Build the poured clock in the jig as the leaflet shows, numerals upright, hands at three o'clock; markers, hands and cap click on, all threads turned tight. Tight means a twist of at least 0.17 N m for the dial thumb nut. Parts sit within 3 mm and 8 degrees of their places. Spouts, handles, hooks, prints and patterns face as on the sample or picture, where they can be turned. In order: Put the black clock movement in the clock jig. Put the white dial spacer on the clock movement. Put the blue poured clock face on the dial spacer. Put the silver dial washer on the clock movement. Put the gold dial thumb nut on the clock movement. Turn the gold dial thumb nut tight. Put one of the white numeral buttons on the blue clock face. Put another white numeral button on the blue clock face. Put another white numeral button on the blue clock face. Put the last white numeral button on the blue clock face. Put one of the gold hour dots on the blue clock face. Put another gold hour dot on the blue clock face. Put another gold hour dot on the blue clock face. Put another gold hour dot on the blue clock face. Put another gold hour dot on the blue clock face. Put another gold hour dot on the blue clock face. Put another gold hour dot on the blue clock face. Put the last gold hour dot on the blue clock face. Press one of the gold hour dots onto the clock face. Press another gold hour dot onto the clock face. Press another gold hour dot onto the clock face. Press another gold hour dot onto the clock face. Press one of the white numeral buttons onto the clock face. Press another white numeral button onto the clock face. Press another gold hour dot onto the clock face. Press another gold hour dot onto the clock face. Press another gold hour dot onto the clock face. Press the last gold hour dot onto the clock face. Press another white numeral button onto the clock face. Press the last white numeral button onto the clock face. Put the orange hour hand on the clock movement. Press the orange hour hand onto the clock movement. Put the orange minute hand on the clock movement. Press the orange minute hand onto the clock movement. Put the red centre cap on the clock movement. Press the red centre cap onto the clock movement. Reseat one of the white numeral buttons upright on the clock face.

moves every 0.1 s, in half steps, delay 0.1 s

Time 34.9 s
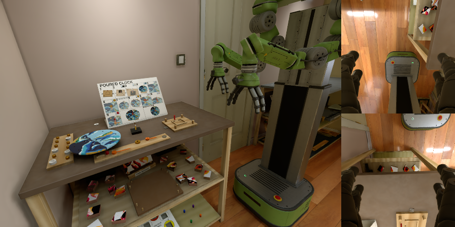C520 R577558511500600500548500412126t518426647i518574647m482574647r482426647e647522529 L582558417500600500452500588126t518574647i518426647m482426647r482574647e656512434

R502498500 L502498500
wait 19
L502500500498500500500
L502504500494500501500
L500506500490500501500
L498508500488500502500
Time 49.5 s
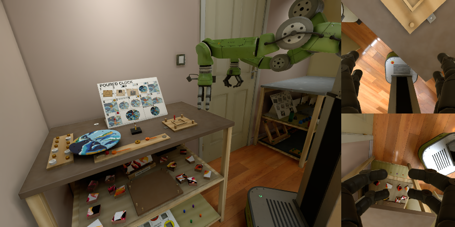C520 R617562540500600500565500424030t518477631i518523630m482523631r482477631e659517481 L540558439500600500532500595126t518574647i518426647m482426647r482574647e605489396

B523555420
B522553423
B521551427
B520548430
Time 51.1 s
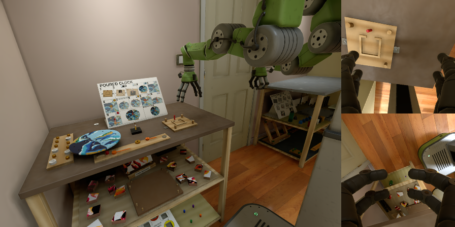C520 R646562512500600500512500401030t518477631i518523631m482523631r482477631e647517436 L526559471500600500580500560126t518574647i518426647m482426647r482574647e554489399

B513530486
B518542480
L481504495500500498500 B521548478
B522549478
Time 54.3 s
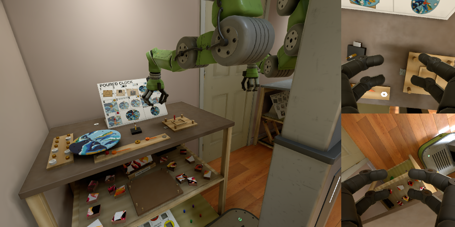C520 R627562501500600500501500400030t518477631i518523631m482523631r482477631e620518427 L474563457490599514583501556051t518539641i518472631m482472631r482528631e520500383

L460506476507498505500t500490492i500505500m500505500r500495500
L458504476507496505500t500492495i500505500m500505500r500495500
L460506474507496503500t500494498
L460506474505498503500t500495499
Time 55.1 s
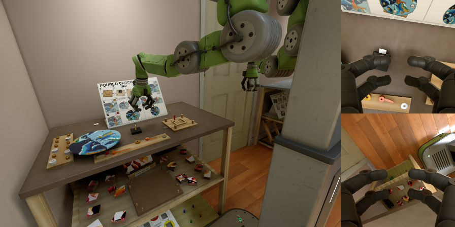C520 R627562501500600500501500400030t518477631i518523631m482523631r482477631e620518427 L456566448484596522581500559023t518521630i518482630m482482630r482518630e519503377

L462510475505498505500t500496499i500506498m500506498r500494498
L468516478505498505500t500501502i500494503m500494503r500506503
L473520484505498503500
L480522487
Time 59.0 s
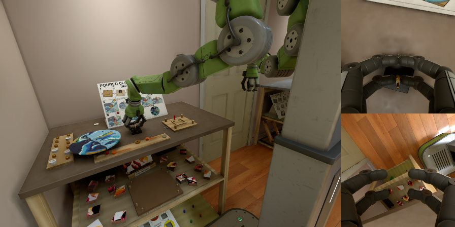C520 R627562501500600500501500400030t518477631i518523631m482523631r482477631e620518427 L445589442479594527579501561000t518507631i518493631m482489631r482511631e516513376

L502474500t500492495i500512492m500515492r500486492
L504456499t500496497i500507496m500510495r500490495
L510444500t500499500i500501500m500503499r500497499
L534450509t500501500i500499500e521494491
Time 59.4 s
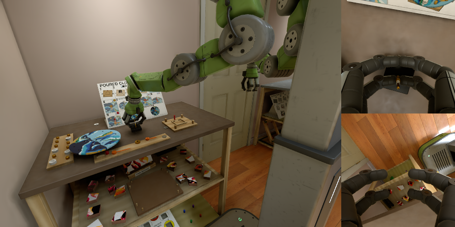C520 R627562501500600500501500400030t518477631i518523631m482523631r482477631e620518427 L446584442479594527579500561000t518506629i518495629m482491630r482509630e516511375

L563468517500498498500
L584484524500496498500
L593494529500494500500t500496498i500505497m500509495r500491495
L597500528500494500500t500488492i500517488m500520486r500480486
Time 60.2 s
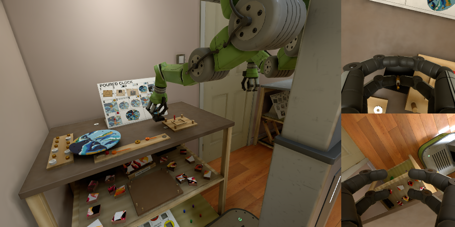C520 R627562501500600500501500400030t518477631i518523631m482523631r482477631e620518427 L479576452477594526576500565000t518505628i518495628m482491630r482509630e529509368

L593500527500496498500t500500499i500503497m500509495r500491495
L586504523500496498500t500504501i500497501m500503499r500497499
L574508519502496500500i500496501m500503498
L546516511r500497498
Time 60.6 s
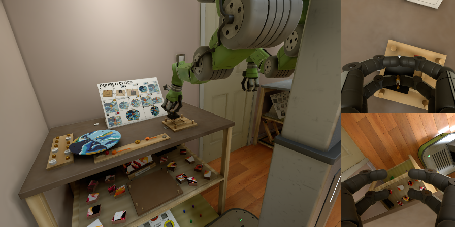C520 R627562501500600500501500400030t518477631i518523631m482523631r482477631e620518427 L499576458476594525573501568000t518508629i518495628m482491631r482509631e532508368

L519518503t500497499i500504498m500509495r500491495
L504512501500500498500t500489493i500516489m500520486r500480486
Lt500482486i500525479m500528476r500472476
Lt500485488i500522482m500527477r500473477
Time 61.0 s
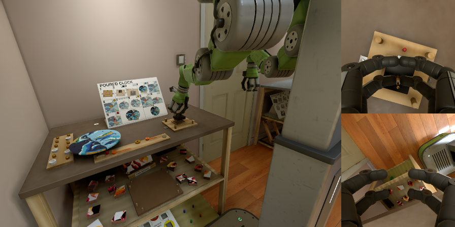C520 R627562501500600500501500400030t518477631i518523631m482523631r482477631e620518427 L505580460476594525572500569000t518507628i518495627m482491630r482509630e532509370

Lt500490493i500517488m500523483r500477483
Lt500494496i500511492m500518488r500482488
Lt500498498i500505496m500513492r500487492
L499504496t500503501i500499500m500507497r500493497
L497514496t500505502i500495502m500503499r500497499
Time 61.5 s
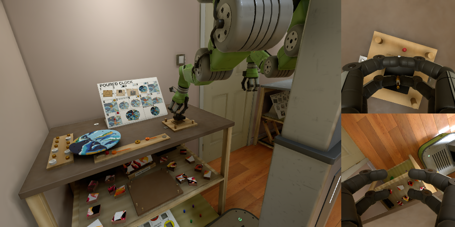C520 R627562501500600500501500400030t518477631i518523631m482523631r482477631e620518427 L505580460476594525572500569000t518507627i518495627m482491630r482509630e532509370

Re500498500 L495520497e500518502
Re500496500 L498518498t500499499i500501499m500508495r500492495e500520500
L500516498t500489493i500515489m500520486r500480486
L500514498t500482486i500525479m500529475r500472475
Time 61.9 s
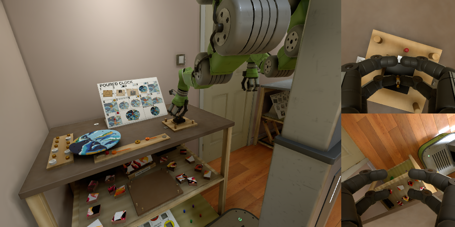C520 R627562501500600500501500400030t518477631i518523631m482523631r482477631e620517427 L504584460476594525572500569001t518509628i518493628m482491631r482509631e532512370

L500510498t500484488i500522481m500529475r500471475
Lt500489493i500518487m500525480r500475480
Lt500493495i500513491m500521485r500479485
Lt500497498i500507495m500516490r500484490
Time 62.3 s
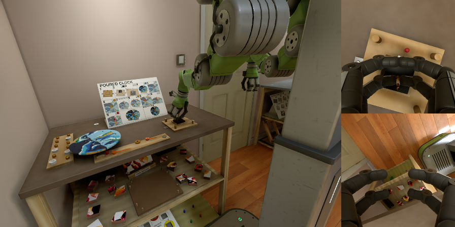C520 R627562501500600500501500400030t518477631i518523631m482523631r482477631e620517427 L504586460476594525572500569000t518506627i518495627m482491630r482509630e532512370

Lt500501500i500501499m500510494r500490494
Lt500505502i500495502m500504498r500496498
Lt500506503i500494503m500503499r500497499
Lt500507502i500492503m500500499r500500499
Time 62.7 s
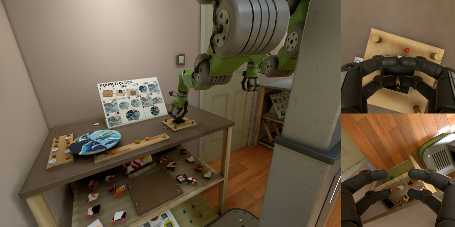C520 R627562501500600500501500400030t518477631i518523631m482523631r482477631e620517427 L504586460476594525572500569000t518509628i518493627m482491631r482509631e532512370

Lt500509502i500489503m500494500r500505500
Lt500510501i500488502m500491500r500509500
Lt500507501i500491501m500491500r500509500
Li500496500r500506500
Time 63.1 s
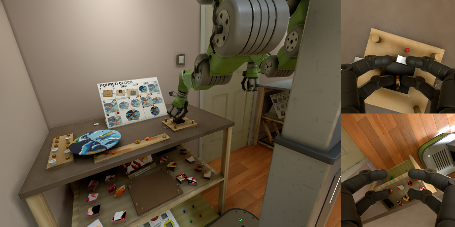C520 R627562501500600500501500400030t518477631i518523631m482523631r482477631e620517427 L504586460476594525572500569022t518520630i518481631m482485631r482515631e532513370

Lt500500501i500499500
Lt500499500m500499500
L500496498i500501500
L500486498t500499500
L500474498t500499500
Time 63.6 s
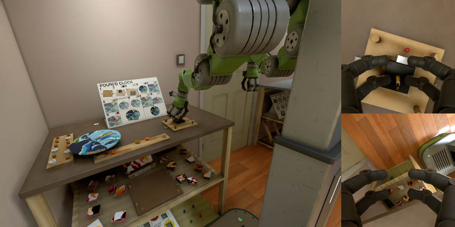C520 R627562501500600500501500400030t518477631i518523631m482523631r482477631e620517427 L504586460476594525572500569026t518521631i518479631m482481630r482519630e532512370

L500454498i500501500
L500438498t500499500i500501500
L490426500
L476420500500502502500
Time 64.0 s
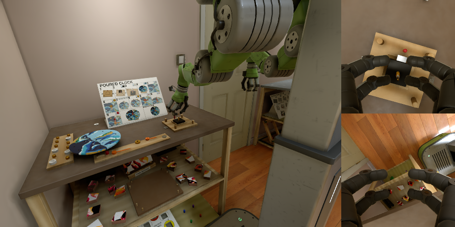C520 R627562501500600500501500400030t518477631i518523631m482523631r482477631e620517427 L504579460476594525572500569024t518520631i518480630m482481630r482519630e532509369

L454420503502506502500
L436426506502508502500
L428430507505508503500
L426430507505508505500
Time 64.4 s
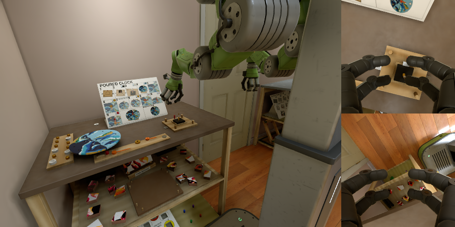C520 R627562501500600500501500400030t518477631i518523631m482523631r482477631e620517427 L495560461476593527575500566023t518519631i518481630m482481630r482519630e531507370

L424428505505508505500
L426428505505510503500
L426430505503510504500
L426430505503508504500
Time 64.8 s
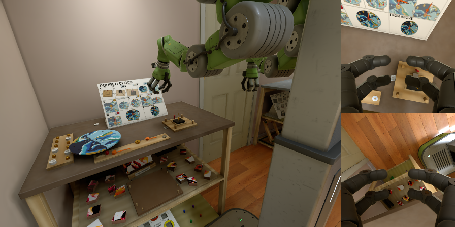C520 R627562501500600500501500400030t518477631i518523631m482523631r482477631e620517427 L479545463476591532579499561023t518519631i518481630m482481630r482519630e526506375

L426430507505508503500
L426430507505510503500
L426428505505510505500
L426428505507508505500
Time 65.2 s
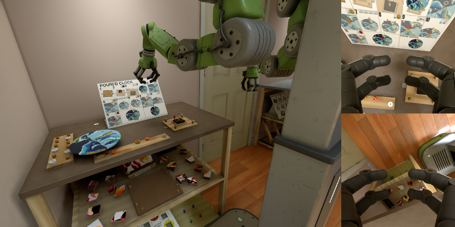C520 R627562501500600500501500400030t518477631i518523631m482523631r482477631e620517427 L463530465476590536583500555023t518519631i518481630m482481630r482519630e518500383

L426430505507508503500
L426430505505508503500
L426430505505510503500
L426428505505510503500
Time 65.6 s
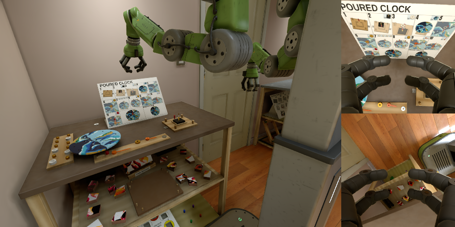C520 R627562501500600500501500400030t518477631i518523631m482523631r482477631e620517427 L446514467477588541587500549023t518519631i518481630m482481630r482519630e507492389

L426428505507508503500
L428430505507508503500
L434438504505508503500
L444452504505506503500
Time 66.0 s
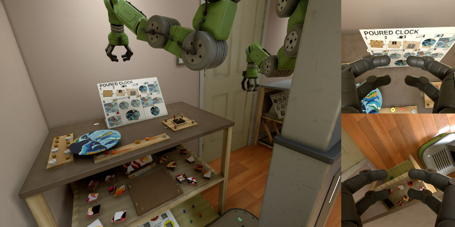C520 R627562501500600500501500400030t518477631i518523631m482523631r482477631e620517426 L432501469479587545590499544023t518519631i518481630m482481630r482519630e495481394

L466480503505504503500
L488504500
L500508498
hold
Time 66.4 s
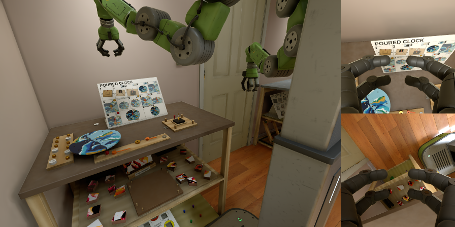C520 R627562501500600500501500400030t518477631i518523631m482523631r482477631e620517426 L421495470480585548592500539023t518519631i518481630m482481630r482519630e488476396

hold
R500502498 L502502498
R500508498e500508502 L502508498e500508502
R502516500e500518502 L502516498e498518502
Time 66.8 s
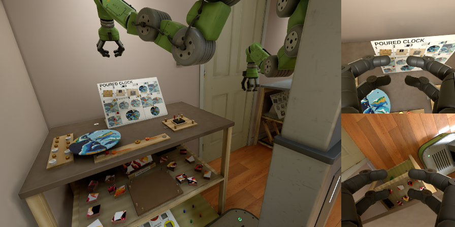C520 R627562501500600500501500400030t518477631i518523631m482523631r482477631e620517426 L422495470479585549592500540023t518519631i518481630m482481630r482519630e489477396

R502524500e501526504 L502524500e498526502
R502532498e500534502 L502530500e498532502
R502540498e500540502 L502538498e500540500
R502546498e500544502 L502548498e500546500
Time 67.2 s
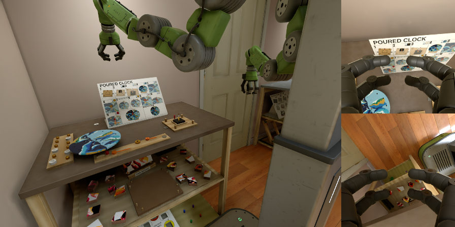C520 R627567501500600500501500400030t518477631i518523631m482523631r482477631e620523426 L422501470479585549592500540023t518519631i518481630m482481630r482519630e489482396

R500550498e500548502 L502552498e500548500
R500548498e500548502 L502546498e500548500
R502544500e500546502 L502542498e498546500
R502544500e500544502 L502544498e498546500
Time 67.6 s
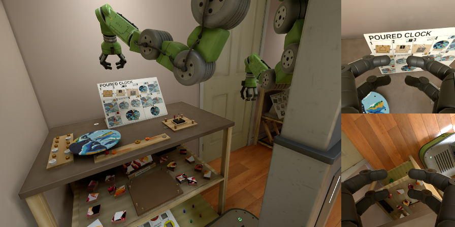C520 R627578501500600500501500400030t518477631i518523631m482523631r482477631e620533426 L422512470479585549592500540023t518519631i518481630m482481630r482519630e489492396

R502544498e500544502 L502544498e500544500
R500544498e500544502 L502542498e498542502
R500544498e500544502 L502542498e498544502
R502540498e500542502 L502538498e498542502
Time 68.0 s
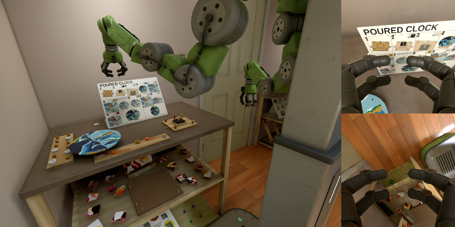C520 R627588501500600500501500400030t518477631i518523631m482523631r482477631e620543426 L422522470479585549592500540023t518519631i518481630m482481630r482519630e489502396

R502540498e500542502 L502540498e498542502
R502538498e500542502 L502538498e498540502
R500540498e500542502 L502542498e500542502
R500540500e500542502 L502538498e498540502
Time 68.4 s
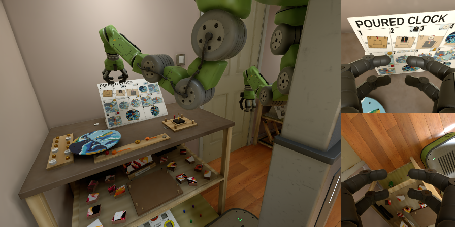C520 R627596501500600500501500400030t518477631i518523631m482523631r482477631e620552426 L422530470479585549592500540023t518519631i518481630m482481630r482519630e489512396

R502542500e500542502 L502540498e498542502
R502542498e500542502 L500540500e498542502
R502542498e500542502 L502542498e500542502
R500540498e500542502 L502540498e500540500
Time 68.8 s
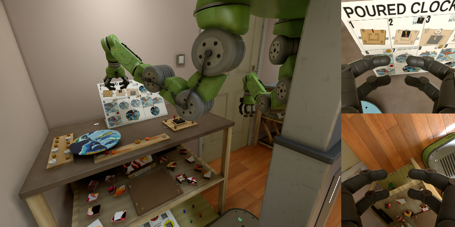C520 R627606501500600500501500400030t518477631i518523631m482523631r482477631e620561426 L422540470479585549592500540023t518519631i518481630m482481630r482519630e489521396

R500540500e500542502 L502540498e500540500
R502538500e500540502 L502538498e498540502
R502538498e500540502 L502538498e498540502
R502538498e500540500 L502538500e498540502
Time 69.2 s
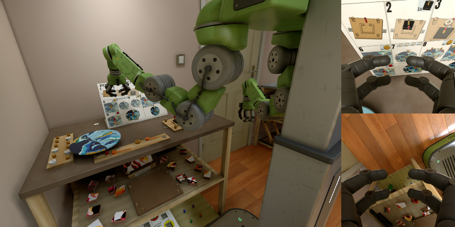C520 R627615501500600500501500400030t518477631i518523631m482523631r482477631e620570426 L422549470479585549592500540023t518519631i518481630m482481630r482519630e489530396

R500540498e500540502 L502538500e498540502
R500538500e500540502 L500536498e498538500
R502538500e500540502 L500536498e498538500
R502534498e500536502 L502534498e498536502
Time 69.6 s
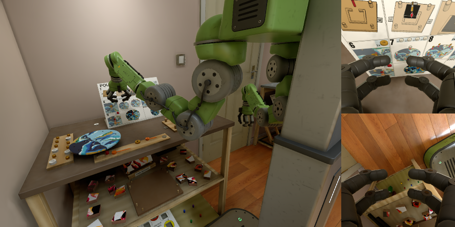C520 R627624501500600500501500400030t518477631i518523631m482523631r482477631e620579426 L422558470479585549592500540023t518519631i518481630m482481630r482519630e489538396

R500526498e500532502 L502526498e498532502
R500516498e499524504 L502516498e498522502
R502508500e499512504 L502508498e498512502
Le498506500
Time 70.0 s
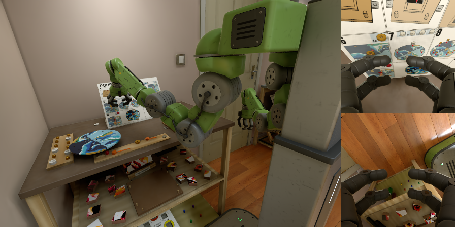C520 R627630501500600500502500400030t518477631i518523631m482523631r482477631e620586427 L422563470479585549592500540023t518519631i518481630m482481630r482519630e489545396

hold
hold
L500500498t500501500i500499500m500499500r500501500
L488502490502500502500t500506500i500494500m500494500r500506500
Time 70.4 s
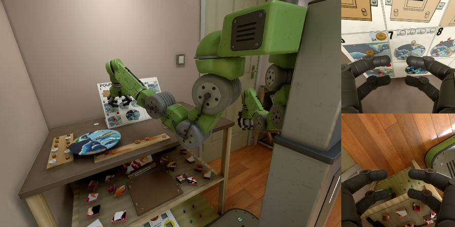C520 R627630501500600500501500400030t518477631i518523631m482523631r482477631e620586427 L422564470479585549592500540023t518519631i518481630m482481630r482519630e488546396

L473506480507500503500
R500500498 L457510470509500505500t500504500
L444512462511500504500
L439514459513500504500
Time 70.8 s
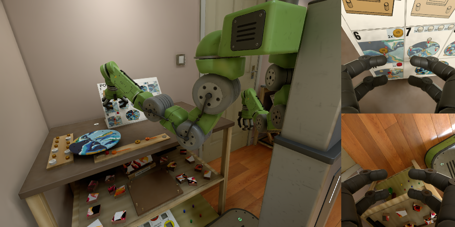C520 R627630501500600500501500400030t518477631i518523631m482523631r482477631e620586427 L414565465477582552592500540034t518525631i518475630m482475631r482525631e486548394

L437514457513500506500
L439514459513500506500
L439512461513500506500
L436516467513500506500
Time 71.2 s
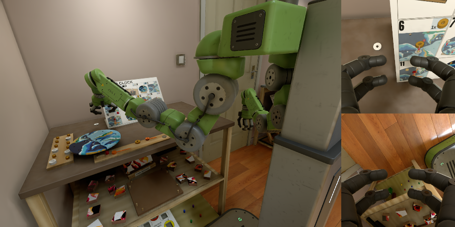C520 R627630501500600500501500400030t518477631i518523631m482523631r482477631e620586427 L401569457475576560592500539034t518525631i518475631m482475631r482525631e481551388

L433520474511498506500
L433524488511498504500
L436526502509500505500
L440528517
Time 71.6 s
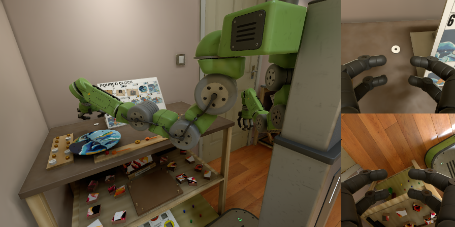C520 R627630501500600500501500400030t518477631i518523631m482523631r482477631e620586427 L386574453472570566592499539034t518525631i518475631m482475631r482525631e473551384

L444530529503498504500
L452532542505498503500
L460532546
L479526546e476484530
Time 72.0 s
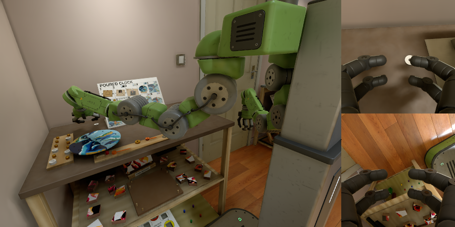C520 R627630501500600500501500400030t518477631i518523631m482523631r482477631e620586427 L373581460471568568592500539034t518525631i518475631m482475631r482525631e464547387

L496518543
L510514541
L518508538
L523510531
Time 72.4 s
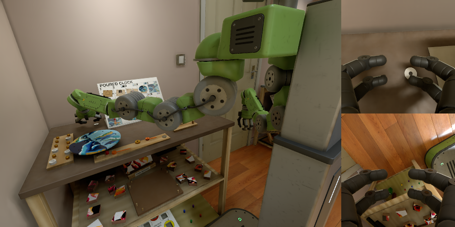C520 R627630501500600500501500400030t518477631i518523631m482523631r482477631e620587427 L372585469471567568592500540034t518525631i518475631m482475631r482525631e461544393

Re500498502 L522504523502500502500e512526510
Re500496502 L514502512e507522505
Le505506503
hold
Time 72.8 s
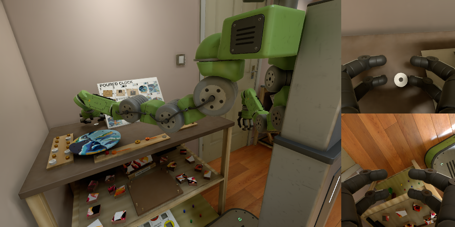C520 R627630501500600500502500400030t518477631i518523631m482523631r482477631e620587427 L375586473470567568592500540034t518525631i518475631m482475631r482525631e463548395

hold
L508508501
L513516504
L510520502
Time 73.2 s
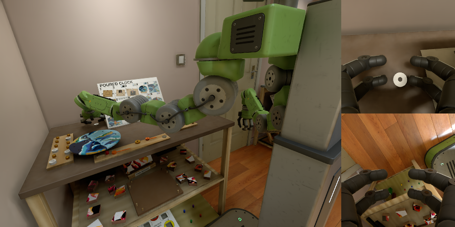C520 R627630501500600500501500400030t518477631i518523631m482523631r482477631e620586427 L376588473470567568592500540034t518525631i518475631m482475631r482525631e463548395

L506518499
L504512499
hold
hold
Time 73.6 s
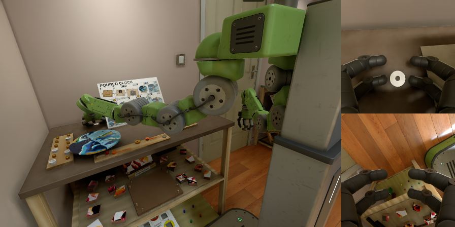C520 R627630501500600500501500400030t518477631i518523631m482523631r482477631e620586427 L377591474470567568592500540034t518525631i518475631m482475631r482525630e464551395

Lt500496500i500503500m500503500r500497500
Lt500490500i500508500m500508500r500492500
Lt500494500i500506500m500506500r500494500
Lt500495498i500508497m500508497r500492497
Lt500490493i500518490m500518490r500482490
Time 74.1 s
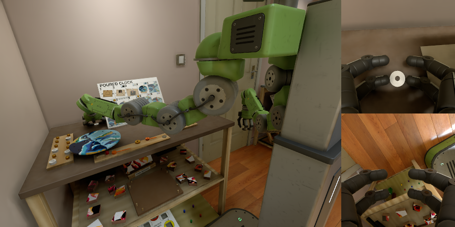C520 R627630501500600500501500400030t518477631i518523631m482523631r482477631e620586427 L377591474470567568592500540022t518518631i518480631m482480631r482520630e464551395

Lt500486491i500522486m500522486r500478486
Li500517489
Lt500493497i500509496m500524485r500477486
Lt500497500i500504500m500519489r500481490
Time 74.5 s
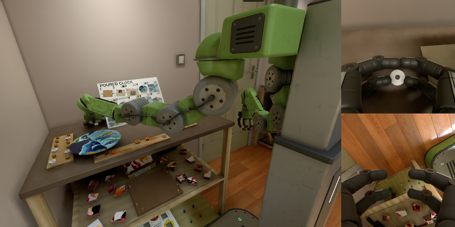C520 R627630501500600500501500400030t518477631i518523631m482523631r482477631e620586427 L377591474470567568592500540000t518507624i518495623m482482629r482518629e464551395

Lt500501502i500499502m500514493r500487494
Lt500505504i500494504m500508497r500493498
Lt500509504i500488505m500502500r500499500
L502496498t500505502i500493503m500505498r500495498
L499488496t500497497i500504497m500513493r500487493
L493478491t500489493i500516490m500521487r500480488
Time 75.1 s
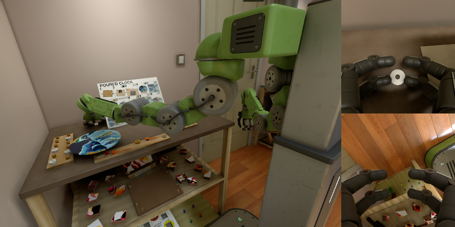C520 R627630501500600500501500400030t518477631i518523631m482523631r482477631e620586427 L377591474470567568592500540010t518514629i518488628m482482630r482518630e464551395

L476472473t500487492i500519487m500525483r500475484
L461472453t500492495i500512492r500476484
L465470439t500496499i500507497m500522486r500479487
L479464428t500500502i500502500m500517491r500484492
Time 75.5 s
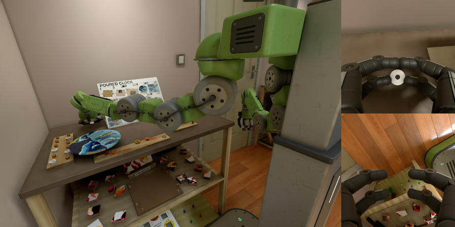C520 R627631501500600500501500400030t518477631i518523631m482523631r482477631e620586427 L371587468470567568592500540000t518507624i518495623m482482630r482517629e460545393

L507460426t500504503i500497502m500511494r500490495
L530460429t500508504i500490504m500505498r500496498e527538462
L540458431t500508504i500489505m500501500r500499500e531538463
L543458433t500502501i500496502m500507497r500493497e529530465
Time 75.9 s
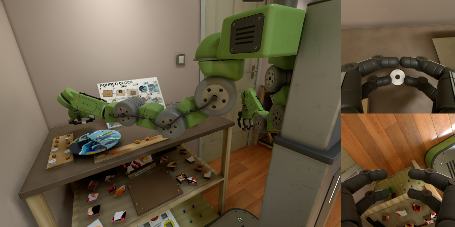C520 R627630501500600500501500400030t518477631i518523631m482523631r482477631e620586427 L371579453470566568592500540002t518511627i518492626m482482630r482517630e462548385

L549460438t500494497i500508496m500514493r500486493e529526467
L558464445t500488492i500517488m500522486r500479486
L573468463t500489492i500517488m500524484r500477484
L587476485t500494497i500509495m500523486r500478486
